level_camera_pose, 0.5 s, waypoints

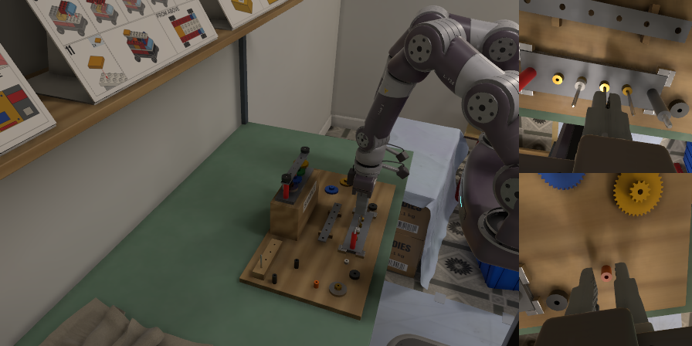R 327 738 1075, 0 100 0, 39 0 92, 21. L 271 704 912, 0 100 0, 39 0 92, 2. Base. Camera 789, 0 54 84, 100 1 0
R582684519500600500539500592021 L568676478500600500539500592002 B500500500

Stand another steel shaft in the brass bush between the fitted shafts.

R582689519 L568678478500600500539500592000
